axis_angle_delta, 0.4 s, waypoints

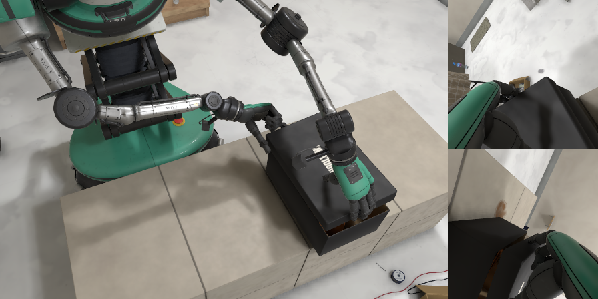R 468 328 165, 81 41 -41, -52 83 -19, 76, tips 15 -12 123, 15 113 120, 6 44 74, -10 40 66, -22 39 60. L 708 377 186, -21 17 -96, -97 -16 18, 96, tips 15 12 123, 21 -104 125, 4 -106 126, -13 -107 122, -28 -104 102. Camera 1048 -70 985, -57 23 -78, 38 92 0

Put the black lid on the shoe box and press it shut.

right position: 0.7 -1.0 -2.1; rotation: 0.73 -0.57 -0.39 3.9; gripper: 6.1; thumb: 0.0 0.0 0.0; index: -0.2 -2.2 0.6; middle: 0.0 0.0 0.0; ring: 0.0 0.0 0.0; little: 0.1 0.0 0.1
left position: -0.9 -0.4 -1.7; rotation: 0.74 0.40 0.54 1.4; gripper: 8.7; thumb: 0.0 0.0 0.0; index: -0.1 1.2 0.3; middle: 0.0 0.8 0.1; ring: 0.0 0.8 0.2; little: 0.0 0.0 0.0
